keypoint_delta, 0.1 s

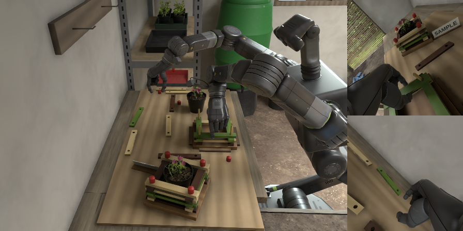R -89 596 1172, 0 100 0, -99 0 -13, 21, tips 15 22 125, 15 72 125, 6 43 74, -10 40 66, -21 40 59. L 135 636 879, 1 100 0, 6 0 100, 10, tips 15 -30 124, 15 -65 126, 7 -45 62, -10 -42 56, -22 -42 50. Base. Camera 709, -1 53 85, 100 2 0

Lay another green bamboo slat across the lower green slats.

R466515470495499495503499505t500500500i500501500m500500500r500501499l500500499 L500500500500500504499500495t500501500i500498500m500500500r500500500l500500500 B500500500
